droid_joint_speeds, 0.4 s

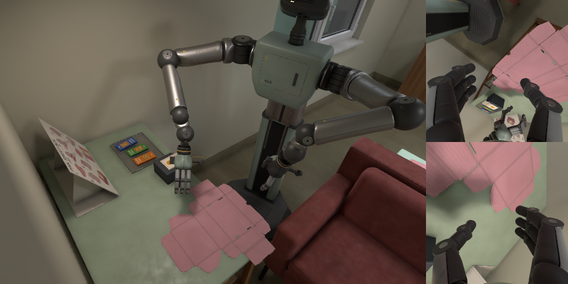R joints 84 48 -115 101 -27 -21 92, 623 -179 901, 51 29 -81, 61 55 57, 73, tips 0 -49 145, 23 42 147, 0 42 147, -23 42 147. L joints 110 41 -124 116 -49 19 0, 435 122 996, -17 -33 -93, 94 22 -25, 82, tips 0 53 146, 23 -47 147, 0 -47 147, -23 -47 147. Torso joints 813. Base. Camera 1218 288 1824, -66 -37 -65, -53 84 7

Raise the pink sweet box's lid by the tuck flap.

[-0.10, -0.09, -0.08, -0.45, 0.71, 0.43, -0.73, 0.47, 0.000, -0.003, 0.000, 0.000, -0.001, 0.000, 0.000, 0.000, 0.000, 0.000, -0.001, 0.000, -0.73, -0.11, 0.08, -0.22, 0.47, -0.66, 1.28, 0.37, 0.000, -0.007, 0.001, 0.000, -0.005, 0.000, 0.000, -0.005, 0.000, 0.000, -0.005, 0.000, -0.002, 0.000, 0.000, 0.000]
